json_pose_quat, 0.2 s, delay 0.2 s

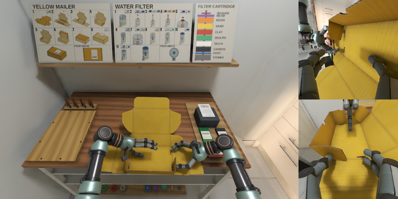R 448 -142 902, 2 84 -54, 100 -2 0, 77, tips 0 -48 146, 12 46 147, -12 46 147. L 466 9 925, -2 -83 -56, 2 56 -83, 105, tips 0 59 146, 12 -63 146, -12 -63 146. Base. Head 0 41. Camera 133 -2 1563, 75 0 -66, 0 -100 0
{"right": {"position": [0.448, -0.142, 0.902], "rotation": [0.335, -0.627, -0.613, -0.345], "gripper": 0.077, "thumb": [0.000, -0.048, 0.146], "index": [0.012, 0.046, 0.147], "middle": [-0.012, 0.046, 0.147]}, "left": {"position": [0.466, 0.009, 0.925], "rotation": [0.004, -0.016, -0.882, 0.471], "gripper": 0.105, "thumb": [0.000, 0.059, 0.146], "index": [0.012, -0.063, 0.146], "middle": [-0.012, -0.063, 0.146]}, "base": [0.000, 0.000, 0.000], "head": [0.000, 0.720]}

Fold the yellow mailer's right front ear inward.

{"right": {"position": [0.456, -0.143, 0.902], "rotation": [0.331, -0.631, -0.612, -0.344], "gripper": 0.076, "thumb": [0.000, -0.047, 0.146]}, "left": {"position": [0.464, 0.012, 0.913], "rotation": [0.009, -0.014, -0.879, 0.476], "gripper": 0.126, "thumb": [0.000, 0.096, 0.131], "middle": [-0.012, -0.063, 0.147]}}
